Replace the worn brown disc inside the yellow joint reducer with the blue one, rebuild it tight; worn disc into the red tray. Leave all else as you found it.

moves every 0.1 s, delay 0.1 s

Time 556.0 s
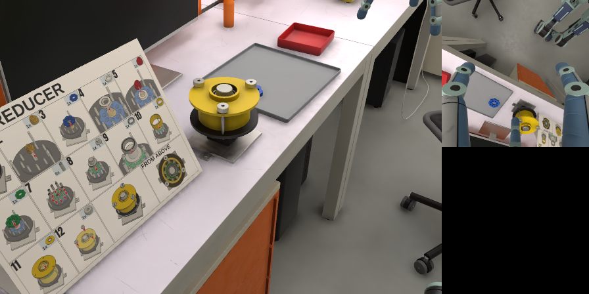C540 R591600478500600500447500415142t500418647i571541647m429541647e623499407

hold
B502498500
B506494500
B513488500
B520483500
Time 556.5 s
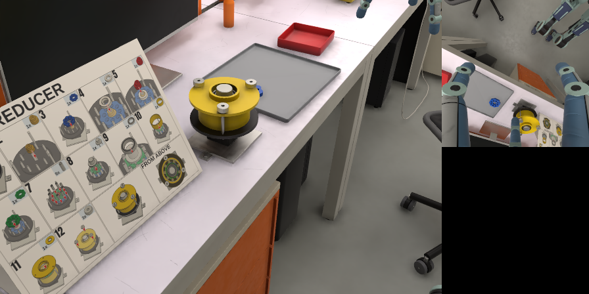C540 R590600479500600500447500415142t500418647i571541647m429541647e623499408

B526477500
B530473500
B533469500
B536467500
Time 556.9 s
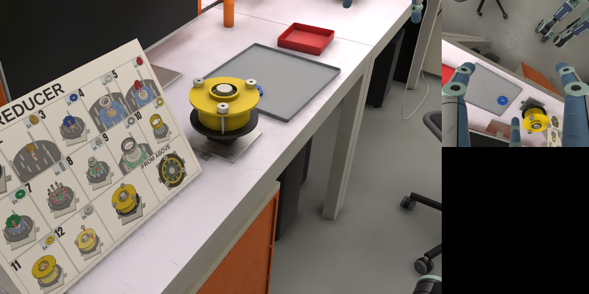C540 R586600495500600500447500415142t500418647i571541647m429541647e619499422

B538465501
B540464501
B539465500
B537466500
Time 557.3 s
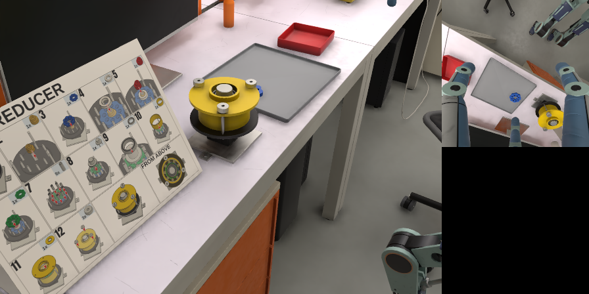C540 R580600517500600500447500415142t500418647i571541647m429541647e613499443

B534468500
B531472500
B526476500
B521481500
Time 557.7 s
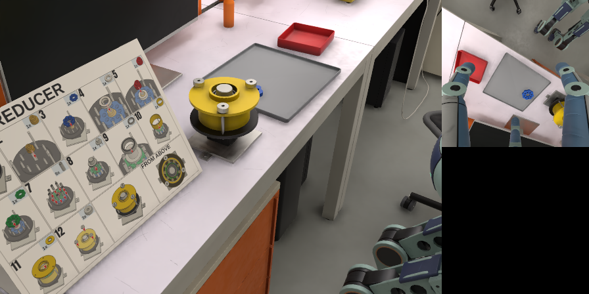C540 R574600536500600500447499415142t500418647i571541647m429541647e607499463

B515487500
B509493500
hold
hold
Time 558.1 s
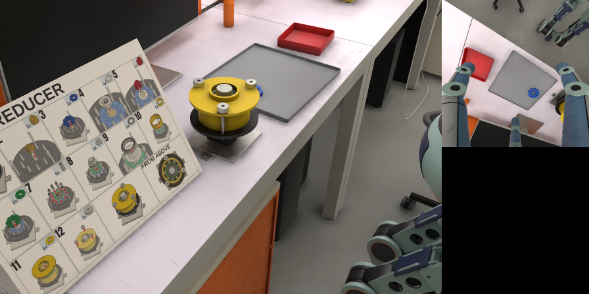C540 R572600543500600499447499415142t500418647i571541647m429541647e605499472

hold
hold
hold
hold
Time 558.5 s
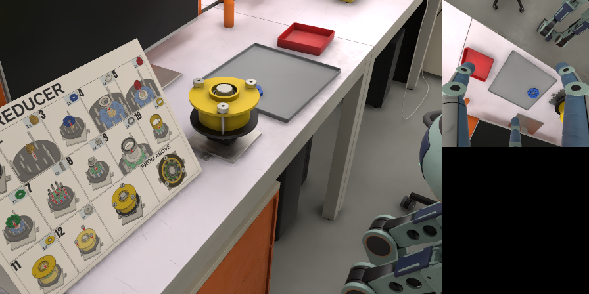C540 R572600542500600500447500415142t500418647i571541647m429541647e605499471

hold
R493500495500509500500t500503500i497498500m503498500
R485501489500520500500t500512500i490494500m510494500
R477502482500531500500i490494500m510494500
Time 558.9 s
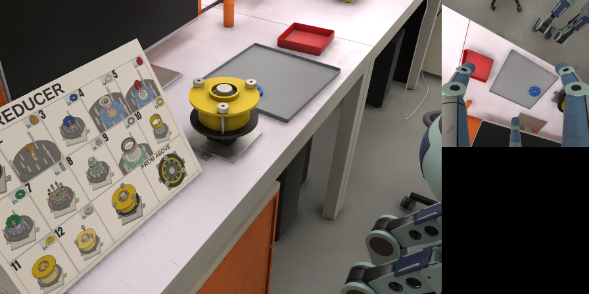C540 R570600541500600500439500421142t500420647i569540647m431540647e604499471

R471502478500539500500t500510500i491495500m509495500
R466502474500546500500t500507499i491495499m509495499
R463503471500552500500t500506500i491495500m509495500
R461503470500554501500t500505500i490495500m509495500
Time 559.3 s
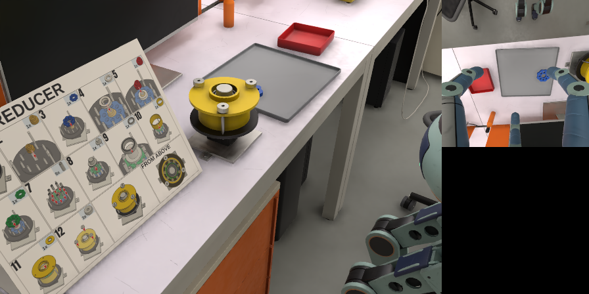C540 R557601531501600500404501471115t500433647i556532647m444532647e602499468

R461503471500554501500t500506500i490494500m510494500
R460502470500555501500t500507500i490494500m510494500
R460503470500554501500t500508500i490494500m510494500
R460503470500554501500t500508500i490494500m510494500
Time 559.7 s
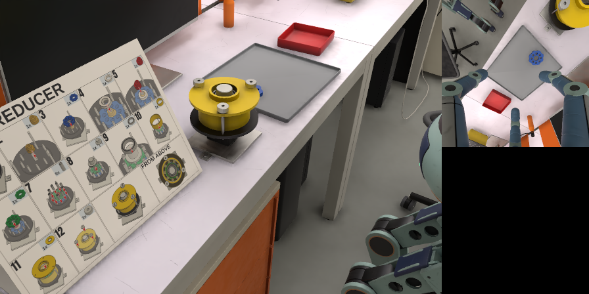C540 R540602517501600501413500549093t500441647i545526647m455526647e598499465

R461503470500555502500t500508500i490494500m510494500
R461505470499555502500t500508500i490494500m511494500
R460506471499554501500t500508500i489494500m511494500
R461509471500554501500t500512500i489494500m511494500
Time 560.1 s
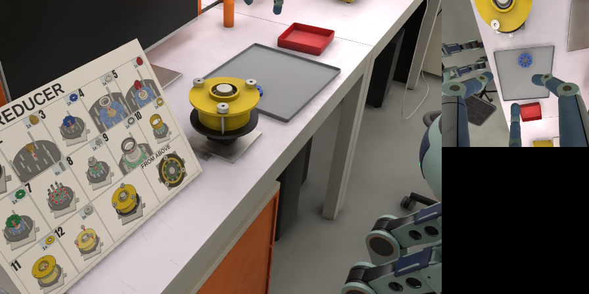C540 R523604504500600500476500597068t500451647i534519647m466519647e591502464

R461511470500555501500t500512500i489494500m511494500
R461513470500554501500t500512500i495497500m505497500
R461515470500554501500t500512500i495497500m505497500
R461517471500553502500t500512500
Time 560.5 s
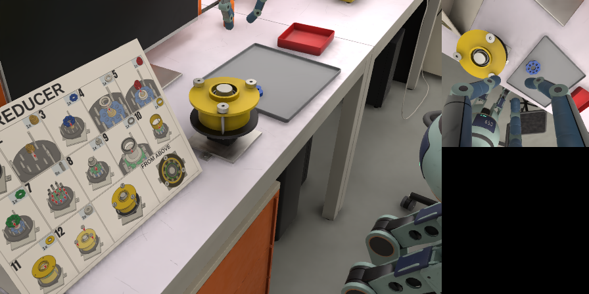C540 R506609491501600500554499584043t500465647i523513647m477513647e580507463

R463518472500551502500t500502500i496498499m504498499
R468517475500546501500t500505498i490495496m510495496
R473515479500538501500t500503499i497498499m503498499
R480511485500528501500t500509498i493496497m507496497
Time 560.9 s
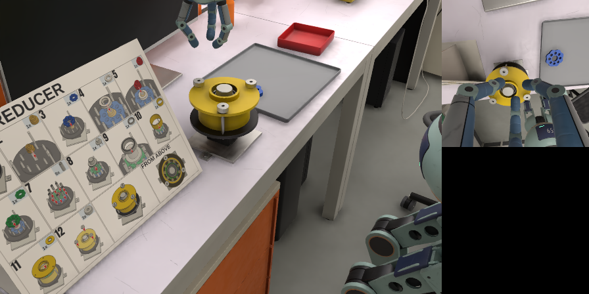C540 R491616479501600501596499528029t500472646i517510645m483510645e568515461

R487508491500519501500t500511496i490494495m510494495
R493504495499510501500t500499501i502501501m498501501
Rt500497502i507504503m493504503
hold
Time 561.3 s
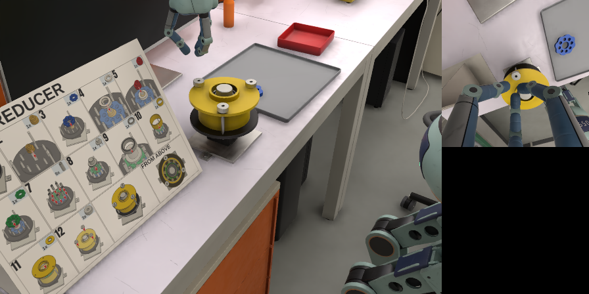C540 R486619476500600500600500504017t500479645i512507643m488507643e563519459

hold
R501499500
R502501499501499500500
R503514499
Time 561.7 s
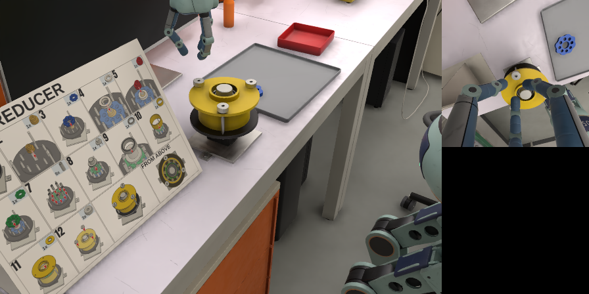C540 R487619476500600500600500504030t500476647i520511646m480511646e564519459

R502528499
R501534499
R501532499
R501525500
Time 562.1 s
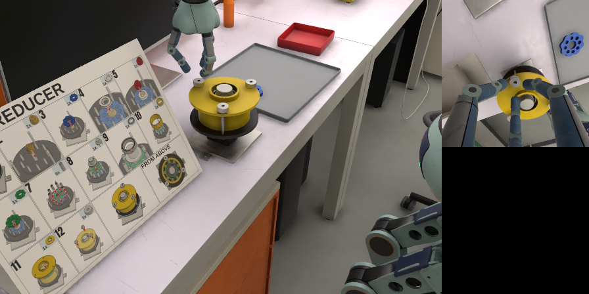C540 R488631475500600500600500505030t500476647i520512646m480511646e561522460

R501518500
R500509500
hold
hold
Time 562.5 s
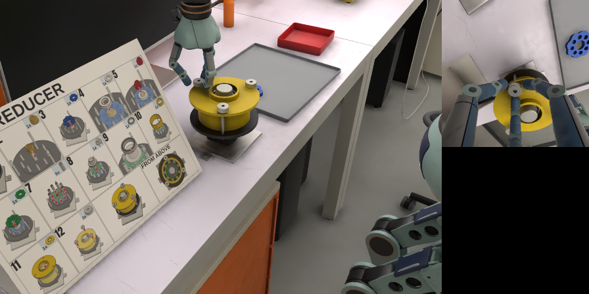C540 R488637475500600501600500505030t500476647i520512646m480511646e558525460

R500500500499499500500t500505500i496498500m504498500
R500500500499498500500
R500500500500495500500t500505500i496498500m504498500
R500500500500491500500t500505500i496497500m504497500
R500500500500482500500t500501500i496497500m504497500
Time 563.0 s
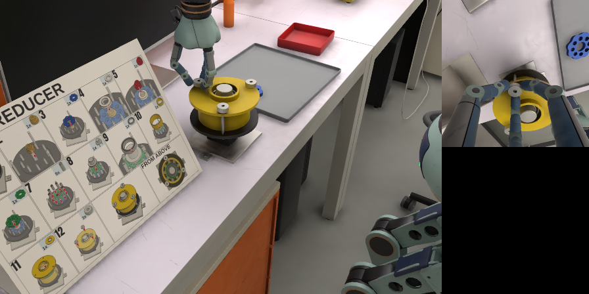C540 R488637475500600500600500509023t500480647i516510646m483510647e558525460

R500500500500471500500t500501499i499499499m501499499
R500500500500457500500t500506497i494496496m508496496
R500500500500447500500t500512495i488493493m514494492
R500500500500442500500t500514493i485491491m517492490
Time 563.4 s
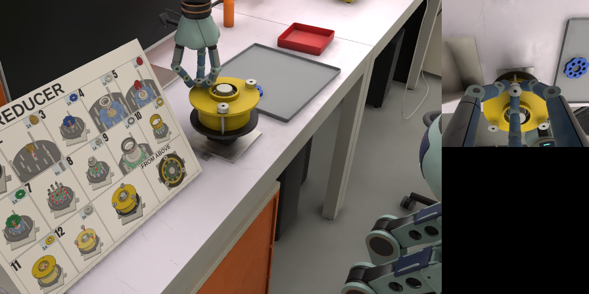C540 R488637475500600500581500558020t500481647i515509646m484508646e558525460

R500499500500442500500m517493491
R501499500500441500500t500513494i486491492
R500499501500441500500
R500499501500441500500
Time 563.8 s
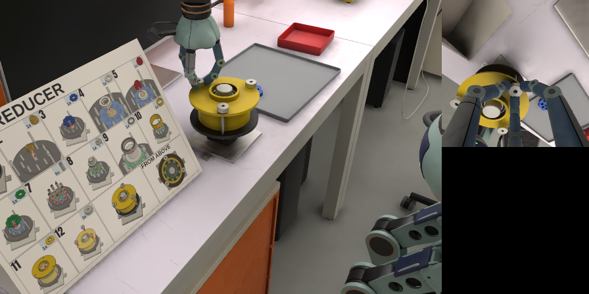C540 R488637475500600500519500598018t500483646i514509646m485508646e558525460

R500499501500442500500
R500499501500441500500
R500499501501441500500
R500499500501442500500
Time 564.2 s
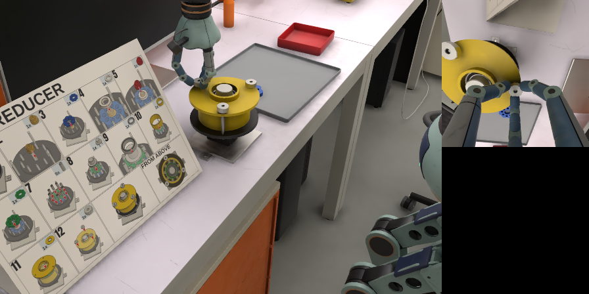C540 R488637475500600499436500577018t500482646i515509646m485508646e558525461

R500499500500441500500
R500499501500442500500
R500499501500442500500
R500499500501442500500
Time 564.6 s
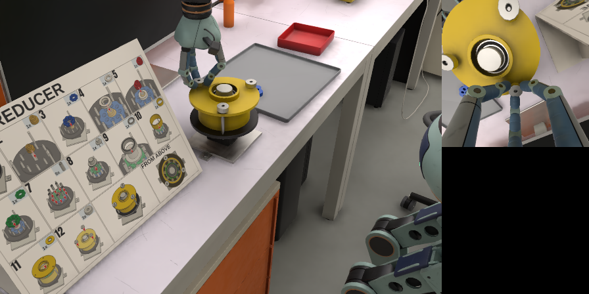C540 R488637475500600500400500500018t500483646i515509646m485508646e558525461

R500499500501441500500i485490491m516494491
R500499500500442499500
R500499500500441499500
R500499500500441500500
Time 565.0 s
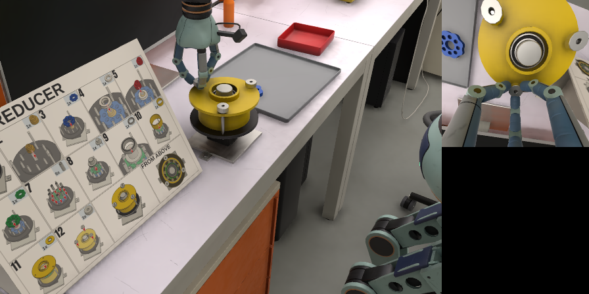C540 R488637475500600500436500424018t500483646i515509646m485509646e558525461

R500499500500441500500
R500499500500442500500
R500499500501441500500
R500499500501442500500
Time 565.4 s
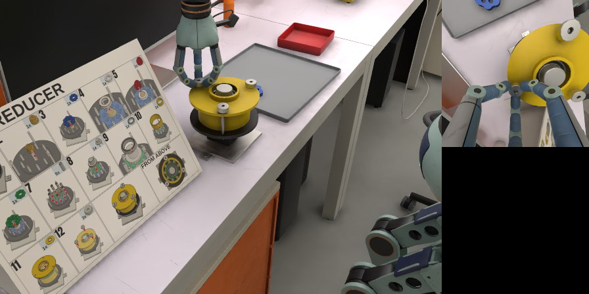C540 R488637475500600500518499402018t500483646i515509646m485509646e558525461

R501499500500443500500
R501499500500455500500
R501499500500468500500
R501499500500483500500
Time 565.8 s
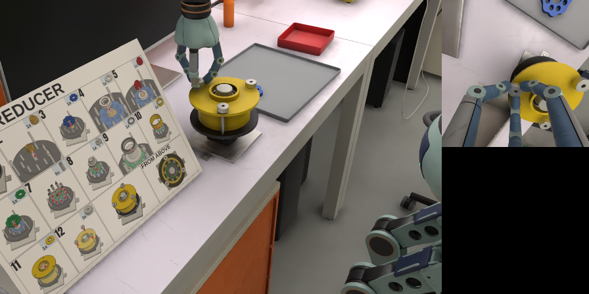C540 R488637475500600500583500444018t500483646i515509646m485509646e558525460

R501499500500494500500
hold
hold
R501499500500504500500t500509496i489493494m513495494
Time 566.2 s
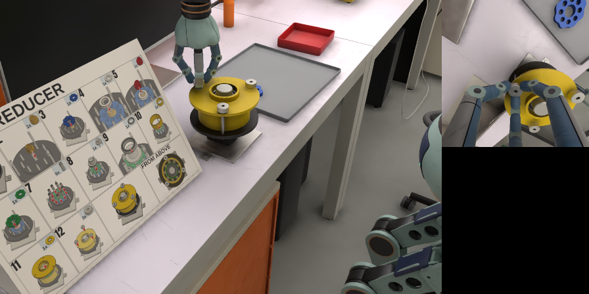C540 R488637475500600500591500458018t500483646i515509646m485509646e558525460

R501499500500509500500t500503499i496497498m504498498
R501499500500518500500t500499500i501501500m499500500
R500499500500529500500t500497500i502502500m497501500
R500500500500542500500i502503500m497501500
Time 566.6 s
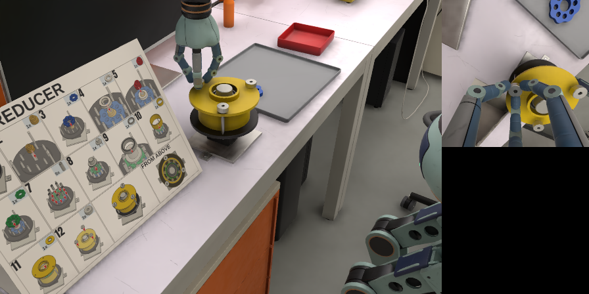C540 R488637475500600500584500446020t500482647i516508646m484510646e558525460

R500500500500552500500
R500500500500555500500
R500500500500556500500t500499500
R500500500500556500500i501500500
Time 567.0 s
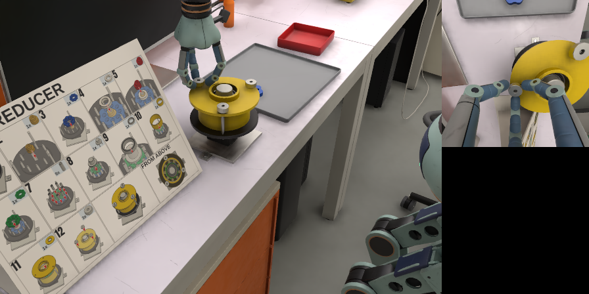C540 R488636475500600500518500402026t500479646i518511646m482511646e558525460

R500500500500557501500t500499500
R500500500500557501500t500499500m499500500
R500500500499556500500i501501500
R500500500499557500500t500499500
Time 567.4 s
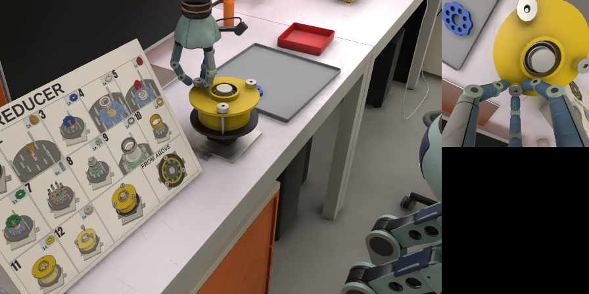C540 R488637475500600500447500415027t500478646i518511646m481511646e558525460

R500500500500556500500
R500500499500556500500m500501500
R500500500500556500500
R500500500500556500500
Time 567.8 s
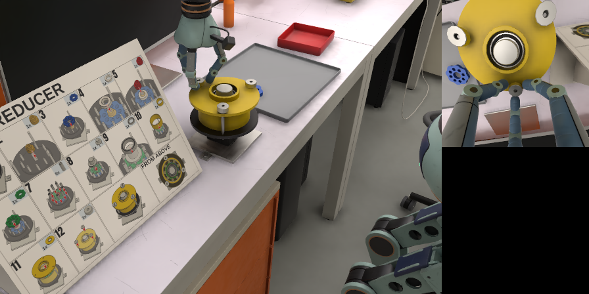C540 R488636475500600500401500483029t500478646i519512646m481511646e558525460

R500500500500557501500
R500500500500556501500
R500500500500556500500
R500500500499556500500
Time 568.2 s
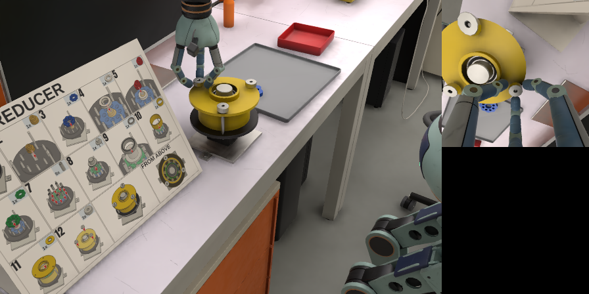C540 R488637475500600500422500563029t500477646i519512646m481512646e558525460

R500500500500556500500
R500500500500556500500
R500500500500556501500
R500500500500557501500
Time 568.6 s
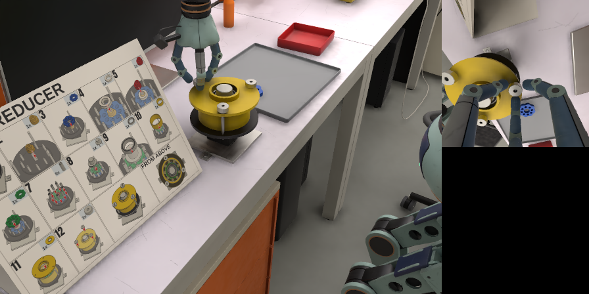C540 R488636475500600500494500600029t500477646i519512646m481512646e558525460

R500500500500554500500
R500500500500544500500
R500500500500532500500
R500500500500517500500
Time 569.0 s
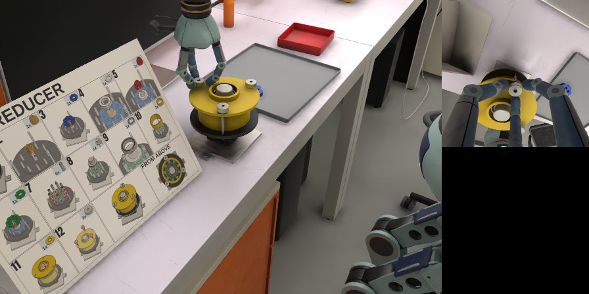C540 R488637475500600500566500575029t500477646i519512646m481512646e558525460

R500500500500506500500
hold
hold
R500500500500499500500t500505500i497498500m503498500
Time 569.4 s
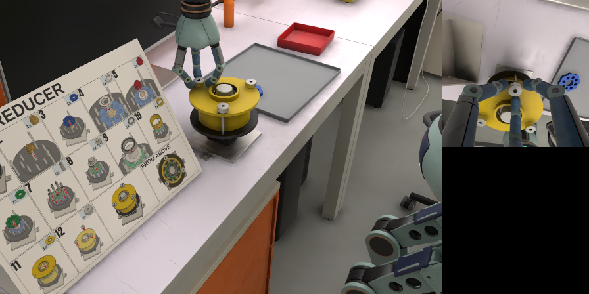C540 R488637475500600500577500564029t500477646i519512646m481512646e558525460

R500500500500498500500
R500500500500495500500t500505500m504498500
R500500500500491500500t500505500i497498500m504498500
R500500500500481500500t500499500i497498500m504497500
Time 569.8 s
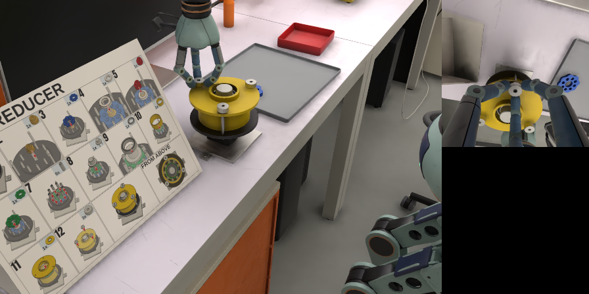C540 R488637475500600500575500567023t500481647i517510646m483510646e558525460

R500500500500471500500t500503499i497498499m503498499
R500500500500458500500t500508496i492494495m509495495
R500500500500449500500t500514494i486490492m515493492
R500500500500445500500t500514493i486490491m516492491
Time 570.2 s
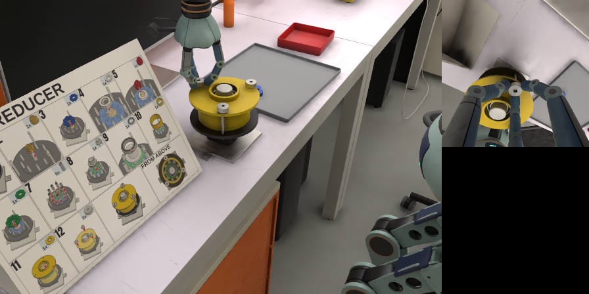C540 R488636475500600500531500595020t500482647i515510646m485508646e558525460

R500499500500445500500i486490492
R500499500500444500500
R500499500500443500500
R500499500500444500500i487489492
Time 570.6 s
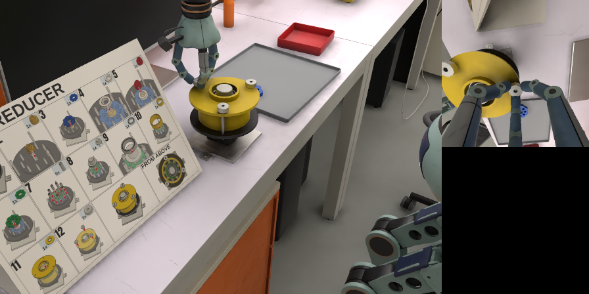C540 R488637475500600500459500591018t500483646i515510646m486509646e558525460

R500499500500444500500
R500499500501444500500
R500499500501445500500
R500499500500444499500
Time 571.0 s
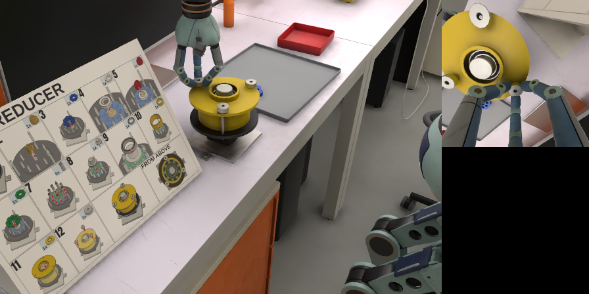C540 R488637475500600500405500531018t500483646i515510646m486509646e558525460

R500499500500444499500
R500499500500444500500
R500499500500444500500
R500499500500444500500
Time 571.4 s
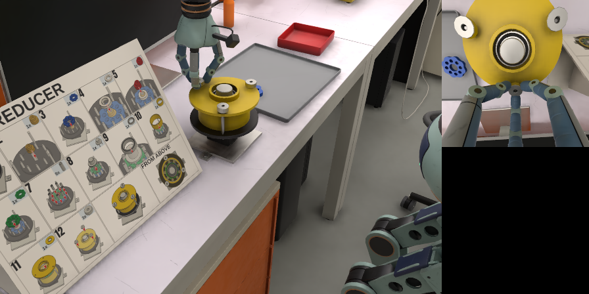C540 R488636475500600500413500450018t500483646i515510646m486509646e558525460

R500499500500444500500
R501499500501443500500
R501499500501444500500
R500499500500445500500
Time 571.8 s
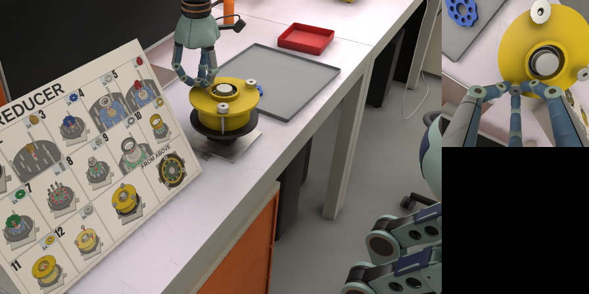C540 R488636475500600500480500402018t500483646i515510646m486509646e558525460

R500499500500444500500
R500499500500444500500
R500499500500446500500t500512494i487488491
R501499500501456500500
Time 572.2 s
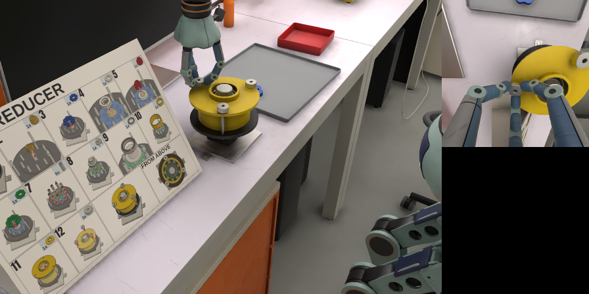C540 R488636475500600500559500419018t500483646i515510646m486509646e558525460

R501499500501468500500
R500499500500482500500
hold
hold
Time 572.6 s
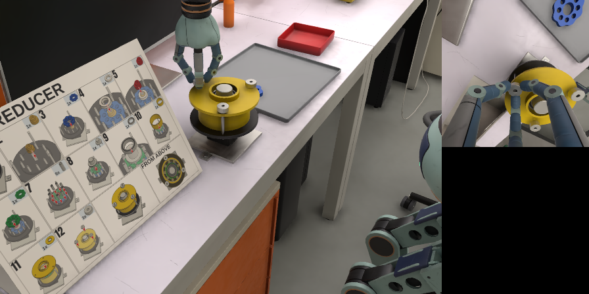C540 R488636475500600500590500457018t500483646i515509646m486509646e558525460

hold
hold
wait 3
R500498500500503500500t500507497i493494496m507495496
R500498500500508500500t500499500i499500500m501500500
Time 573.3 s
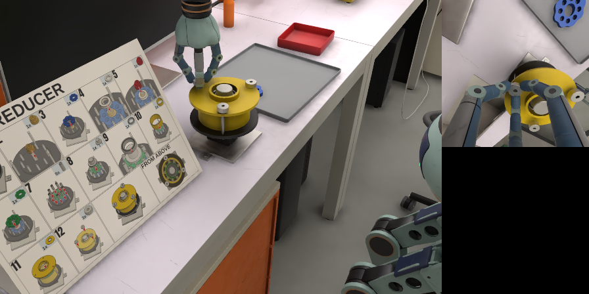C540 R488636475500600500591500458018t500483646i515509646m486509646e558525460

R500499501500517500500t500498500i502501500m498501500
R500499501500528500500t500497500i503502500m497501500
R500499500500541500500
R500500500500551500500t500498500i501501500
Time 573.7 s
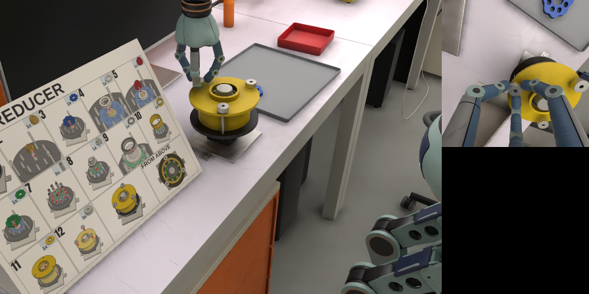C540 R488636475500600500577500436023t500480647i517510646m484511647e559525460

R500500500500555500500m499500500
R500500500500556500500t500499500m498501500
R500500500500556500500t500499500i501500500
R500501500499556500500
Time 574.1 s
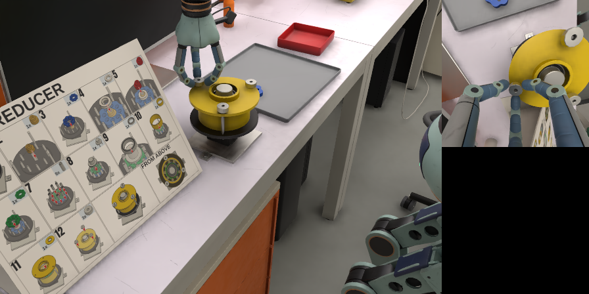C540 R488636475500600500507500400026t500479647i518511646m482511646e559525460

R500501500499557500500
R500500500500557500500
R500500500500556500500i500501501
R500500500500556500500
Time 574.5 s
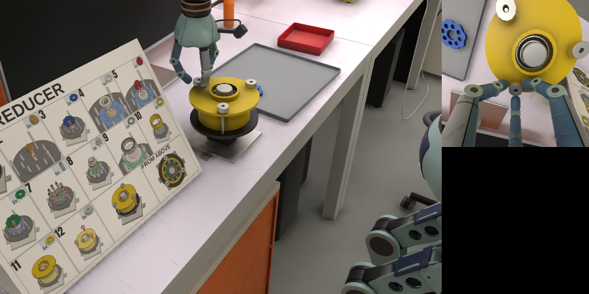C540 R488636475500600500430500428028t500478647i519511646m481511646e558525460

R501500500500556500500
R500500500500556500500
R500500500500556500500
R500500500500556501500
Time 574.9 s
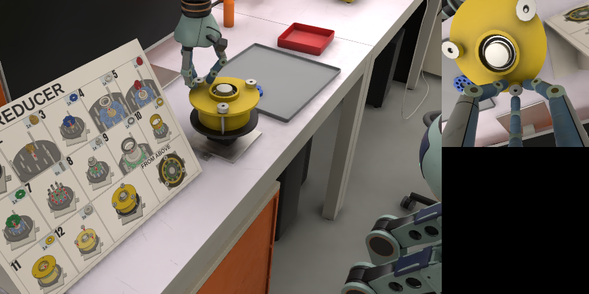C540 R488636475500600500400500504029t500478647i519512647m481511646e558525460

R500500500500556501500
R500500500500557500500
R500500500500557500500
R500500500500556501500
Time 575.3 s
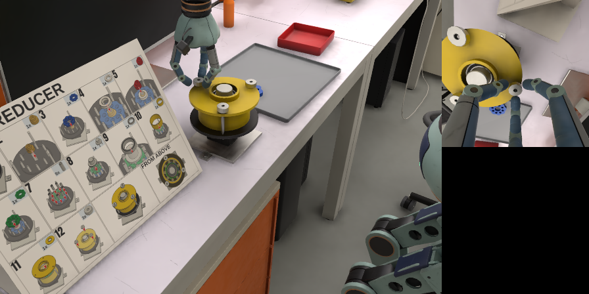C540 R488636475500600500437500578029t500478647i519512647m481511646e558525460

R500500500500556501500
R500500500499556500500
R500500500499557500500
R500500500500555500500
